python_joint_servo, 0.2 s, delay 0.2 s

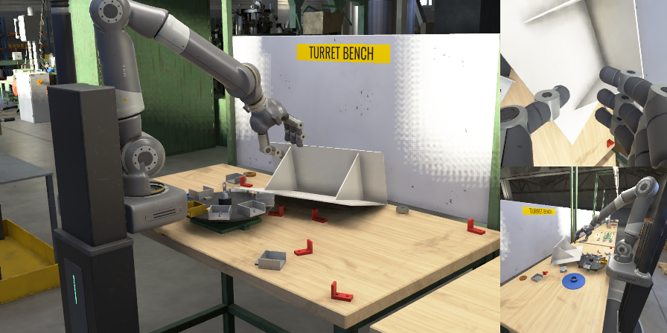R joints 17 -13 -10 138 35 30 -59, 497 -128 1090, 64 4 -77, 76 -19 62, 35, tips 0 -30 176, 30 28 178, 0 28 178, -30 28 178. Torso joints 726. Base. Camera -743 -1428 1450, 63 74 -23, 76 -65 -3
arm.servo_j([0.290, -0.231, -0.183, 2.414, 0.610, 0.523, -1.037])
arm.gripper.move(0.035)
arm.move_thumb(0.000, -0.030, 0.176)
arm.move_index(0.030, 0.028, 0.178)
arm.move_middle(0.000, 0.028, 0.178)
arm.move_ring(-0.030, 0.028, 0.178)
torso.move(0.726)
base.move(0.000, 0.000, 0.000)

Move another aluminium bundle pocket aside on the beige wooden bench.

arm.servo_j([0.187, -0.146, -0.509, 2.414, 0.910, 0.673, -1.778])
arm.gripper.move(0.034)
